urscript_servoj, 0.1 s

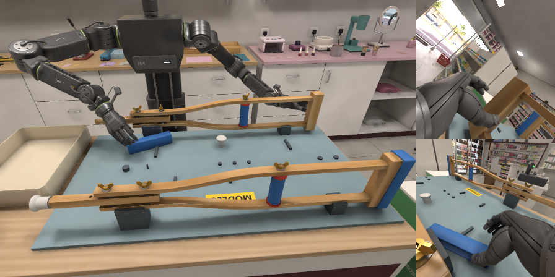R joints 86 52 -111 118 53 -26 74, 463 -66 90, -17 47 -87, 93 36 1, 54, tips 13 6 104, 18 72 105, 3 73 105, -10 73 102, -23 74 92. L joints 139 144 -144 90 70 25 67, 334 655 109, 100 1 7, 2 -99 -13, 52, tips 12 -7 105, 20 -72 106, 5 -72 105, -8 -34 55, -18 -33 50. Torso joints 787. Base. Camera 1203 166 551, -83 5 -55, 7 100 -1
servoj([1.4976, 0.9130, -1.9292, 2.0510, 0.9290, -0.4580, 1.2852]) # right
rq_move(84) # right
set_thumb([0.013, 0.006, 0.104]) # right
set_index([0.018, 0.072, 0.105]) # right
set_middle([0.003, 0.073, 0.105]) # right
set_ring([-0.010, 0.073, 0.102]) # right
set_little([-0.023, 0.074, 0.092]) # right
servoj([2.4249, 2.5156, -2.5171, 1.5761, 1.2250, 0.4292, 1.1759]) # left
rq_move(91) # left
set_thumb([0.012, -0.007, 0.105]) # left
set_index([0.020, -0.072, 0.106]) # left
set_middle([0.005, -0.072, 0.105]) # left
set_ring([-0.008, -0.034, 0.055]) # left
set_little([-0.018, -0.033, 0.050]) # left
set_torso([0.787])
set_base([0.000, 0.000, 0.0000])

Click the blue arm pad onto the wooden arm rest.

servoj([1.4668, 0.9043, -1.9258, 2.0333, 0.8987, -0.4468, 1.2931]) # right
rq_move(83) # right
set_thumb([0.013, 0.006, 0.105]) # right
set_index([0.018, 0.073, 0.105]) # right
set_middle([0.003, 0.074, 0.105]) # right
servoj([2.4249, 2.5165, -2.5166, 1.5771, 1.2255, 0.4284, 1.1745]) # left
set_thumb([0.013, -0.007, 0.105]) # left
set_index([0.021, -0.073, 0.106]) # left
set_middle([0.005, -0.071, 0.105]) # left
set_ring([-0.008, -0.034, 0.054]) # left
set_base([0.000, 0.000, -0.0002])
